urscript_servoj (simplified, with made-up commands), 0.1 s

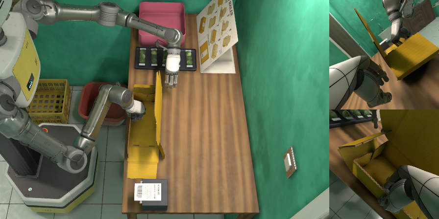R joints 32 14 -53 106 20 -96 55, 529 16 838, -29 -1 -96, 94 20 -29, 0, tips 17 41 133, 23 56 134, 7 55 134, -11 51 130. L joints 50 39 -39 64 108 -72 -75, 702 197 878, 1 -26 -97, -1 97 -26, 26, tips 15 -29 134, 25 -72 135, 7 -72 136, -11 -72 131. Torso joints 784. Base. Camera 668 -899 2418, 1 52 -85, 100 4 4
right: servoj([0.5646, 0.2458, -0.9180, 1.8460, 0.3532, -1.6709, 0.9655])
right: rq_move(255)
right: set_thumb([0.017, 0.041, 0.133])
right: set_index([0.023, 0.056, 0.134])
right: set_middle([0.007, 0.055, 0.134])
right: set_ring([-0.011, 0.051, 0.130])
left: servoj([0.8686, 0.6803, -0.6854, 1.1179, 1.8786, -1.2577, -1.3026])
left: rq_move(190)
left: set_thumb([0.015, -0.029, 0.134])
left: set_index([0.025, -0.072, 0.135])
left: set_middle([0.007, -0.072, 0.136])
left: set_ring([-0.011, -0.072, 0.131])
set_torso([0.784])
set_base([0.000, 0.000, 0.0000])

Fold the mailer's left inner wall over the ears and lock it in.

right: servoj([0.5627, 0.2447, -0.9210, 1.8379, 0.3564, -1.6662, 0.9632])
right: set_thumb([0.024, 0.068, 0.121])
right: set_index([0.021, 0.042, 0.127])
right: set_middle([0.006, 0.048, 0.130])
right: set_ring([-0.011, 0.050, 0.130])
left: servoj([0.8232, 0.7555, -0.6331, 1.1479, 1.9509, -1.3008, -1.3537])
left: set_thumb([0.015, -0.029, 0.135])
left: set_middle([0.006, -0.072, 0.136])
left: set_ring([-0.011, -0.073, 0.131])
